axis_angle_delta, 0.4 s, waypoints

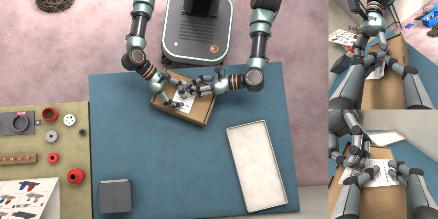R 618 -61 951, 44 80 -40, 89 -35 28, 18, tips 0 -17 145, 12 18 147, -12 18 146. L 563 -32 956, 14 -94 -32, -81 8 -59, 0, tips 0 8 145, 12 -3 144, -12 -8 147. Base. Camera 848 -91 2161, -15 -2 -99, -14 99 0

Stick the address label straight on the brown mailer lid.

right position: 0.0 0.0 -0.9; rotation: -0.51 -0.15 -0.85 0.6; gripper: 2.1; thumb: 0.0 -0.4 0.1; index: 0.0 -0.1 0.1; middle: 0.0 0.0 0.0
left position: 0.2 0.0 0.1; rotation: -0.48 0.86 0.20 0.2; thumb: 0.0 -0.5 -0.2; index: 0.0 0.2 -0.1; middle: 0.0 0.4 -0.2
base: 0.0 0.0 0.0
